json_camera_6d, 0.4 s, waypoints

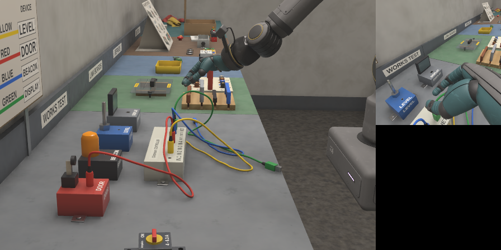R -3 -105 1211, -76 65 -2, -22 -24 95, 4, tips 13 28 104, 13 52 104, 5 36 61. Base. Camera 1290, 1 -96 -29
{"arm": {"position": [-0.003, -0.105, 1.211], "rotation": [-0.607, -0.725, -0.325, -0.225, -0.235, 0.946], "gripper": 0.004, "thumb": [0.013, 0.028, 0.104], "index": [0.013, 0.052, 0.104], "middle": [0.005, 0.036, 0.061]}, "base": [0.000, 0.000, 0.000]}

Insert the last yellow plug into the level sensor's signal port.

{"arm": {"position": [-0.010, -0.121, 1.233], "rotation": [-0.656, -0.403, -0.638, -0.612, -0.210, 0.762], "gripper": 0.009, "thumb": [0.013, 0.024, 0.104], "index": [0.012, 0.054, 0.105], "middle": [0.005, 0.036, 0.062]}, "base": [0.000, 0.000, 0.000]}
